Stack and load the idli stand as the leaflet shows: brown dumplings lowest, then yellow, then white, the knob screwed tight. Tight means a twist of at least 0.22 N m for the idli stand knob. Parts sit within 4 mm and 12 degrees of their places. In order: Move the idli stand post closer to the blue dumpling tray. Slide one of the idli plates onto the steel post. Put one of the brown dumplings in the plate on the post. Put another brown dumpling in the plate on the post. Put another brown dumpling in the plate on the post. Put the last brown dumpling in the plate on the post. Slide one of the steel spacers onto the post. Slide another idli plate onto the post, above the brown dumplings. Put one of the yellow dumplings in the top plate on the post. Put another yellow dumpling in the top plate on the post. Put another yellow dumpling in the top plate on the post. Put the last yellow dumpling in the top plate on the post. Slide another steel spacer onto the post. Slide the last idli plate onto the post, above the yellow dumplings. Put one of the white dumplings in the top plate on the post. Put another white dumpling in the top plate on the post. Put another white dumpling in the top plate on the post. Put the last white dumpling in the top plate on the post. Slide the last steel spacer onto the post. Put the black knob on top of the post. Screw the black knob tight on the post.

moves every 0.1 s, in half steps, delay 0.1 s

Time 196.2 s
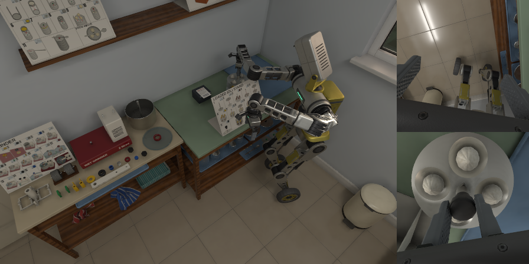C548 R572789654500600500538500593032e586735584 L566746468500600500486500599110e631705440

R500502500500610500500
R500502500500602500500
R500500500500566500500
R500500500500524500512
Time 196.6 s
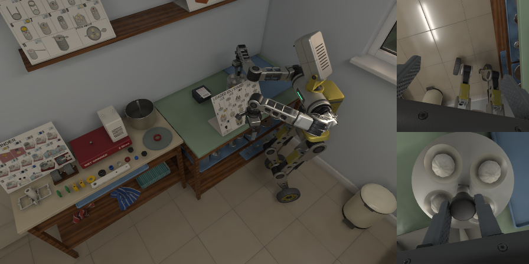C548 R572789654500600500591500541032e586737583 L566746468500600500486500599110e631705440

R500500500500504500500
hold
hold
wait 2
R500500500500454500500e501490499
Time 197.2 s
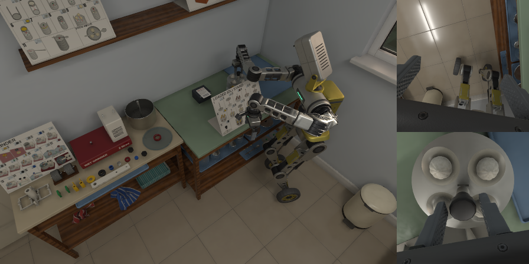C548 R572789654500600500593500537044e586737583 L566746468500600500486500599110e631705440

R500500500500408500500
R500500500499390501500
R500502500500390500500e501488501
R500502500500390500500
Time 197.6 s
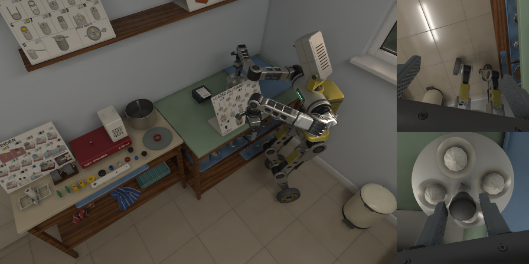C548 R572789654500600500553500585044e586736584 L566746468500600500486500599110e631704440

R500500500500390500500
R500500500500390500500
R500500500500390500500e502486504
R500500500500390500500
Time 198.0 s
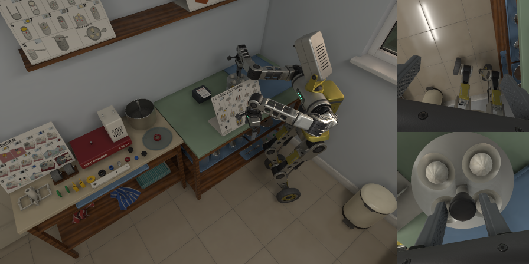C548 R572790654500600500474500597044e586734584 L566746468500600500486500599110e631704440

R500500500500390500500
R501500499500388500500e503486500
R500500500500388500500
R500500500500390500500e503484503
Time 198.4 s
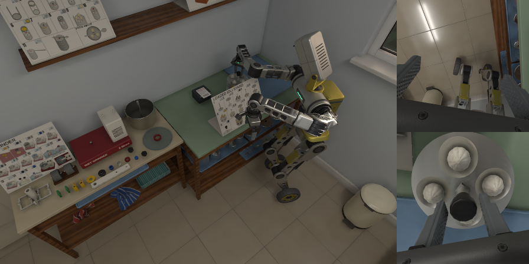C548 R572790654500600500411500546044e587731584 L566746468500600500486500599110e631705440

R500500500500390500500
R500500500500390500500
R500500500500390500500e504482504
R500500500500390500500
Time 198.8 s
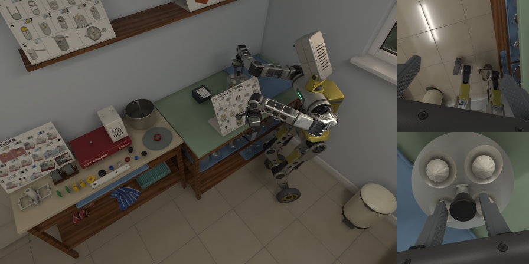C548 R572790654500600500406500467044e587728584 L566746468500600500486500599110e631704440

R501500501500390500500
R500500500501390499500e504480504
R500500500501390499500
R500498500500390500500
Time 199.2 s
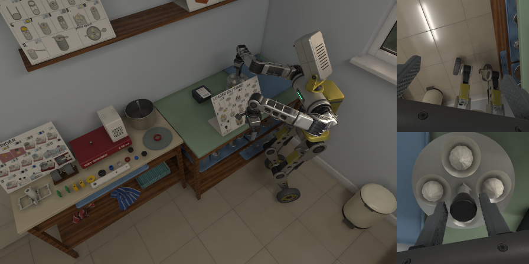C548 R572790654500600500460500408044e588724585 L566746468500600500486500599110e631704440

R500500500500390500500e507478507
R500500500500388500500
R500500500500388500500
R500500500500390500500
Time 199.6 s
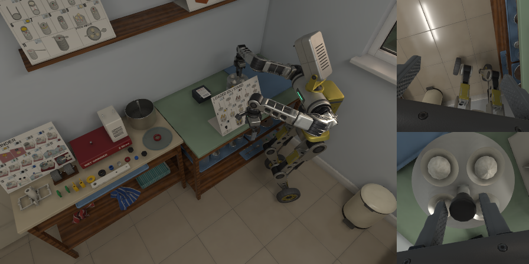C548 R572790654500600500531500405044e590719586 L566746468500600500486500599110e631705440

R500500500500390500500e510472509
R500500500500390500500
R500500500500398500500
R500500500500436500500
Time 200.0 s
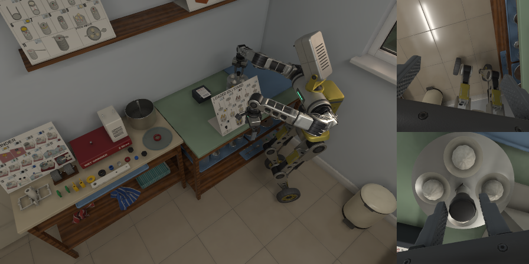C548 R572790654500600500594500467044e592714588 L566746468500600500486500599110e631704440

R500498500500476500500
hold
hold
R500500500500500500460
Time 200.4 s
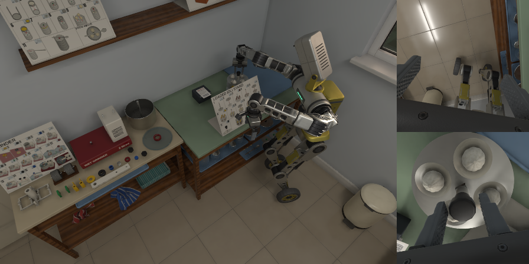C548 R572789654500600500599500486044e592713589 L566746468500600500486500599110e631704440

R500500500500500500460
R500500500500500500461
hold
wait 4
R500502500500544500500
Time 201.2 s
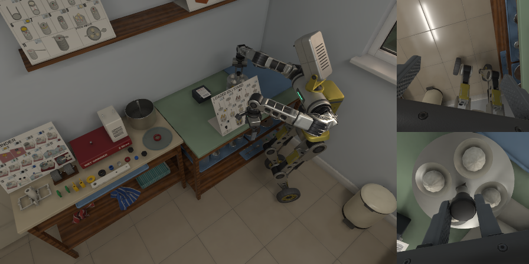C548 R572789654500600500599500486032e592713589 L566746468500600500486500599110e631704440

R500504500500588500500e493518490
R500504500500604500500
R500506500500606500500
R500506500500606500500e491524492
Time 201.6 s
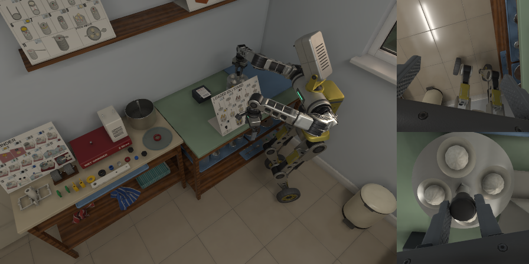C548 R572789654500600500574500432032e591716588 L566746468500600500486500599110e631704440

R500508500500606500500
R500508500500606500500
R500508500501606499500e493522493
R500508500501606499500
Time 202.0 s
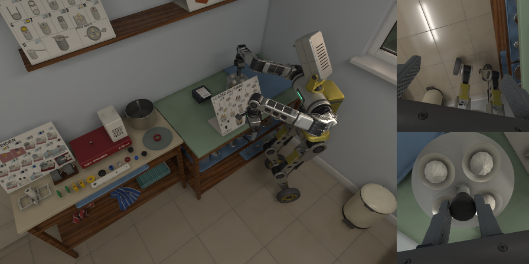C548 R572790654500600500504500400032e589721586 L566746467500600500486500599110e631704440

R500508500500606500500
R500508500500606500500
R500508500500606500500e496518496
R500508500500606500500e497514497
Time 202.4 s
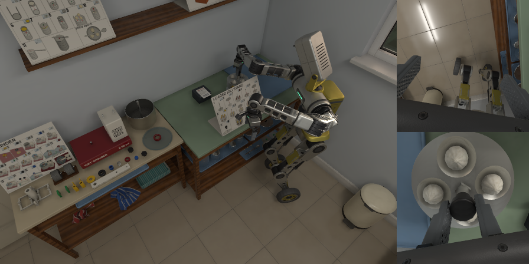C548 R572790654500600500433500426032e588725585 L566746467500600500486500599110e631704440

R500508500500606500500e496518499
R500508500499606499500e496520499
R500508500499606499500e496518499
R500508500500606500500e496518499
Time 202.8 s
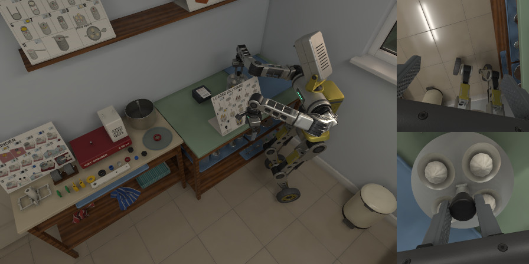C548 R572790654500600500400500495032e587728584 L566746467500600500486500599110e631705440

R500508500500606500500e497516497
R500508500500606500500e497514500
R500508500500606500500
R500508500500606500500
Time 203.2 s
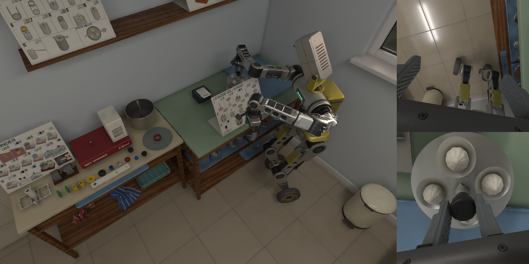C548 R572790654500600500425500566032e587731584 L566746467500600500486500599110e631705440

R500508500500604500500
R500508500500594500500
R500508500500584500500e499506501
R500508500500578500500
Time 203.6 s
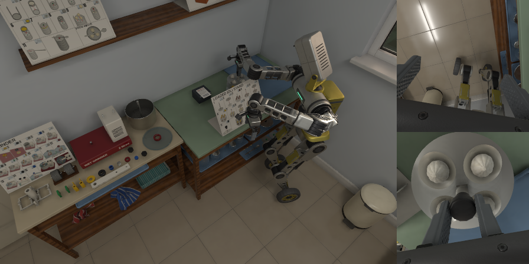C548 R572790654500600500487500599032e586734584 L566746468500600500486500599110e631704440

R500508500500576500500
R500508500500578500500
R500508500500574500500
R500508500500548500500
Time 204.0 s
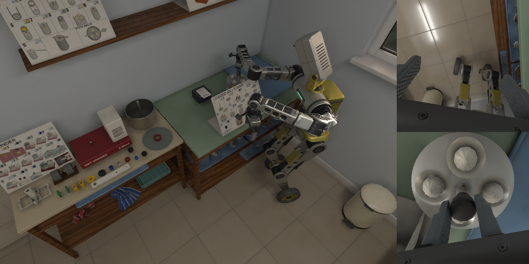C548 R572790654500600500541500591032e586735584 L566746468500600500486500599110e631704440

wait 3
R500504500
R500502500
hold
R500502500499502499523
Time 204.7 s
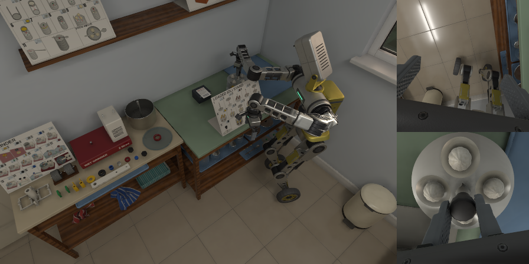C548 R572790654500600500553500585032e586736583 L566746468500600500486500599110e631704440

hold
R500500500500502500500
hold
R500494500
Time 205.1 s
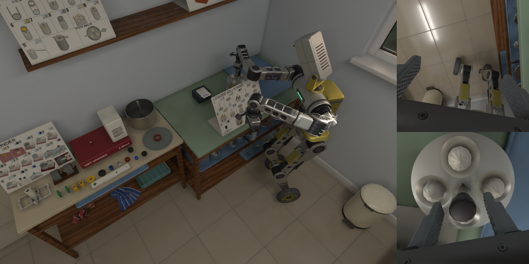C548 R572790654500600500554500584055e586736584 L566746468500600500486500599110e631704440

R500474500e503480500
R500448500e506466500
R505424494
R511416488
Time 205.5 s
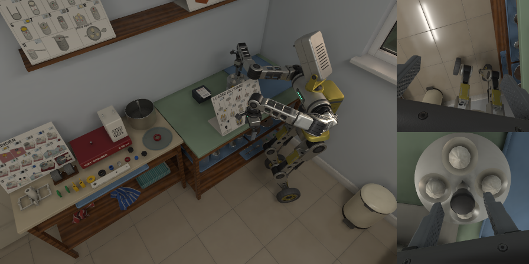C548 R572784654500600500554500584055e587732584 L566746468500600500486500599110e631704440

R522436476
R528462469
R520484478
hold
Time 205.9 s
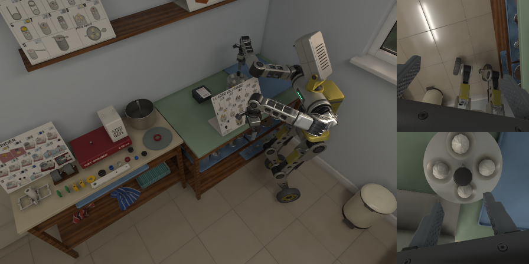C548 R576770650500600500554500584055e589726580 L566746468500600500486500599110e631704440

hold
hold
R500500500
hold
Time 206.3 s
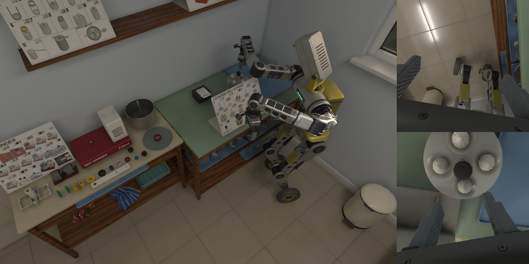C548 R577770649500600500554500584055e589726579 L566746468500600500486500599110e631704440

hold
hold
hold
hold
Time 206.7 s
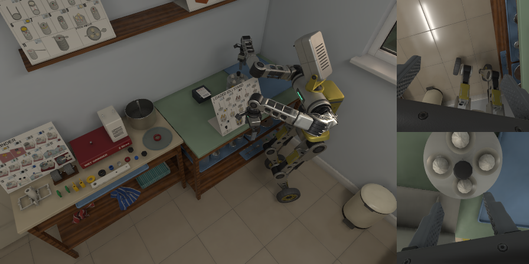C548 R577770649500600500554500584055e589726579 L566746468500600500486500599110e631704440

hold
hold
hold
hold
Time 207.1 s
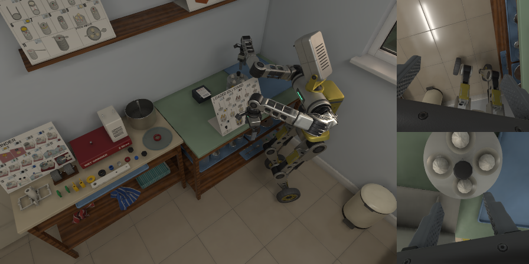C548 R577770649500600500554500584055e589726579 L566746468500600500486500599110e631704440

done
